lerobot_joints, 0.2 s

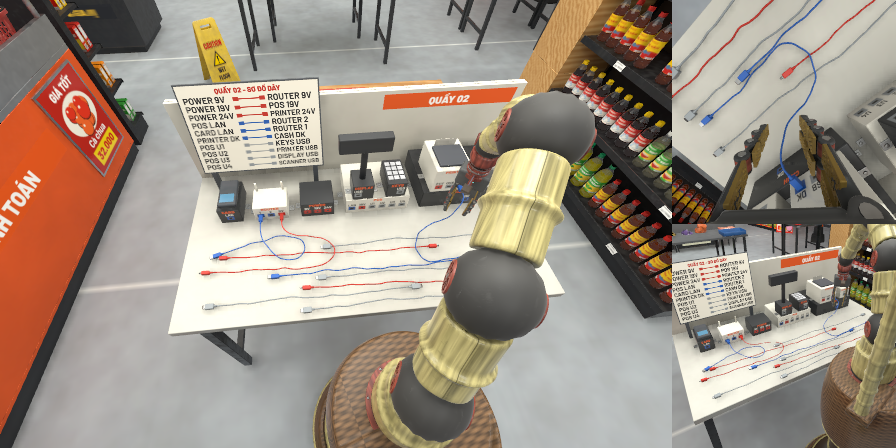R joints 46 27 27 79 0 46 7, 480 -460 944, 1 -1 -100, 80 60 0, 50. Torso joints 253. Base. Camera 45 159 1735, 54 -21 -82, -36 -93 0
{"j1.pos": 45.8, "j2.pos": 27.1, "j3.pos": 27.0, "j4.pos": 79.5, "j5.pos": 0.1, "j6.pos": 45.6, "j7.pos": 7.4, "grip.pos": 38, "t1.pos": 252.6, "forward.pos": 0.0, "left.pos": 0.0, "turn_left.pos": 0.0}

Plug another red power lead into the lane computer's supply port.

{"j1.pos": 45.1, "j2.pos": 24.8, "j3.pos": 29.3, "j4.pos": 83.2, "j5.pos": 0.2, "j6.pos": 42.1, "j7.pos": 21.0, "grip.pos": 38, "t1.pos": 252.6, "forward.pos": 0.1, "left.pos": 0.0, "turn_left.pos": 0.0}
